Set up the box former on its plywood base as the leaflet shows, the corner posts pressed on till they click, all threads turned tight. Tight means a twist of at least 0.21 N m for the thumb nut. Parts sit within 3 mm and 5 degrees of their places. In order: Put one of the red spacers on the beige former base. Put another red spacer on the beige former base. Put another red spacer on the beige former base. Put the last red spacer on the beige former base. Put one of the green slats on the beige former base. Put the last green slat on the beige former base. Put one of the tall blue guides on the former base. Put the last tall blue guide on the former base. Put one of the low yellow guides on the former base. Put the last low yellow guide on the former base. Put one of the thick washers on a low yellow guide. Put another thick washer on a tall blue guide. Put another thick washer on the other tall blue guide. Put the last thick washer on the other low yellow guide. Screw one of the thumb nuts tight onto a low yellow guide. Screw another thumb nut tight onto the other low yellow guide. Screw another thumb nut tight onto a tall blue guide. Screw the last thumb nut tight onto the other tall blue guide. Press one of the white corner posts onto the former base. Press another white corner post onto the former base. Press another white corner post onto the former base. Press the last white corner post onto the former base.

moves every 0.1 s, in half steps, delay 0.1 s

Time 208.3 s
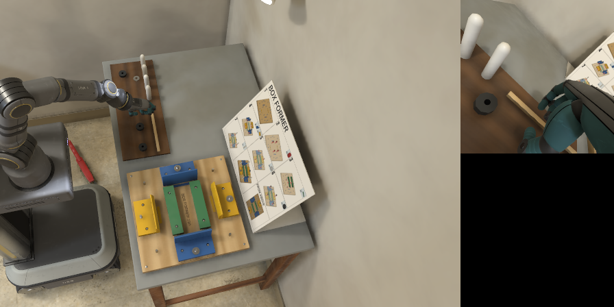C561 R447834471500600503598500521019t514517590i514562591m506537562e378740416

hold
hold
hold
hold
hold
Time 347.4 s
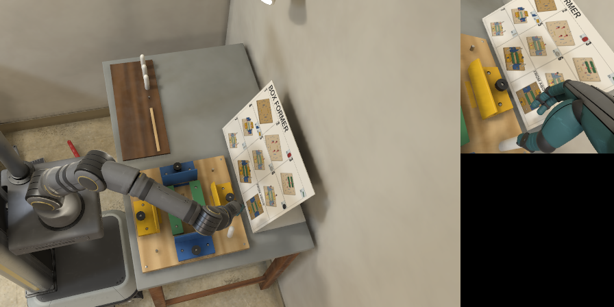C561 R524812371502600500574499567041t512512604i520566605m505566605e432752375

R414480650
R412486653
R412490653
R413494656
R414496654
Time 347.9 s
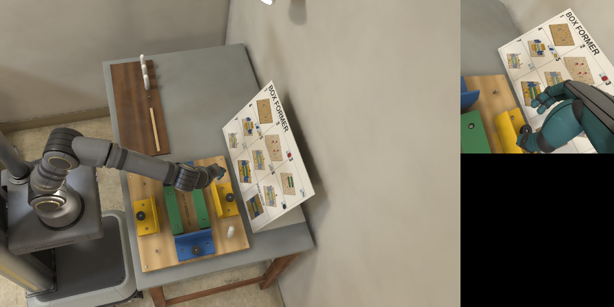C561 R508809400502600500574499567042t512512604i520566605m505566605e414742382

R414496654
R414498654501500503500
R412498653
R412500653
R413500656
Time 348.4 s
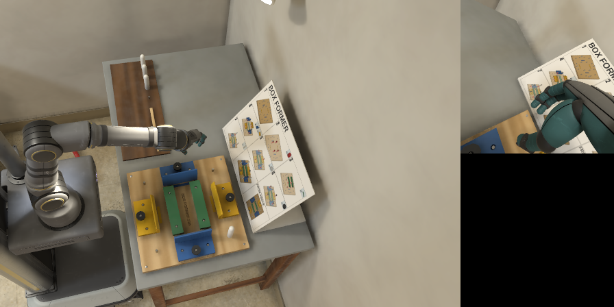C561 R493808426501600499574500567042t512512604i520566605m505566605e404739384

R413502656
R413502656
R414504654
R414504654502500501500
R414506654
